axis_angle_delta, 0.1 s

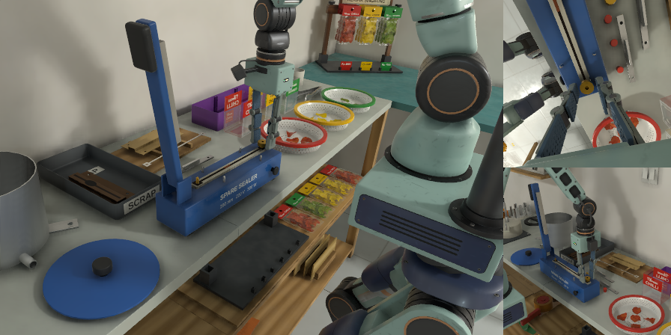R 401 -43 887, 0 0 -100, 99 -12 0, 34. Base. Camera -65 735 1307, 47 -74 -49, -82 -57 7

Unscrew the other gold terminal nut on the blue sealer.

position: 0.0 0.0 0.0; rotation: 0.00 0.00 -1.00 26.7
base: 0.0 0.0 0.0
